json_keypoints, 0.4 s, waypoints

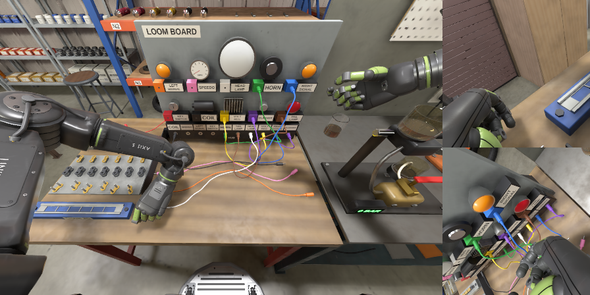R 475 -263 352, 14 98 -16, 57 -21 -80, 11, tips 18 29 106, 18 65 108, 6 44 74, -10 40 66, -22 39 60. L 304 232 29, -4 37 -93, 93 -32 -16, 17, tips 17 -24 106, 17 -69 108, 7 -44 74, -10 -40 66, -22 -39 59. Base. Head 0 47. Camera 102 -2 540, 68 0 -73, 0 -100 0
{"right": {"points": [458.6, -380.7, 370.8, 466.7, -260.3, 363.8, 484.0, -266.7, 339.5], "thumb": [17.9, 29.0, 105.9], "index": [17.5, 65.2, 107.9], "middle": [6.5, 43.7, 74.1], "ring": [-10.0, 40.1, 66.2], "little": [-21.6, 38.6, 59.9]}, "left": {"points": [308.3, 188.0, 140.2, 321.3, 226.5, 25.8, 286.3, 238.4, 31.9], "thumb": [16.6, -23.8, 106.5], "index": [17.0, -68.8, 107.8], "middle": [6.6, -43.7, 74.0], "ring": [-9.8, -40.4, 65.9], "little": [-21.6, -38.6, 59.4]}, "base": [0.0, 0.0, 0.000], "head": [0.000, 0.822]}

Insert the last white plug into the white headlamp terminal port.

{"right": {"points": [458.7, -380.9, 370.9, 466.7, -260.4, 363.8, 484.0, -266.8, 339.6], "thumb": [17.7, 28.5, 106.3], "index": [17.1, 65.0, 107.8], "middle": [6.4, 43.5, 74.6], "ring": [-10.0, 40.2, 66.3], "little": [-21.4, 38.6, 60.0]}, "left": {"points": [310.2, 176.6, 133.0, 331.4, 216.9, 20.6, 298.2, 226.0, 22.9], "thumb": [17.8, -27.1, 106.2], "index": [17.3, -66.2, 108.0], "middle": [6.6, -43.7, 74.1], "ring": [-9.8, -40.4, 65.7], "little": [-21.2, -38.9, 59.5]}, "base": [0.1, 0.0, 0.000], "head": [0.002, 0.821]}
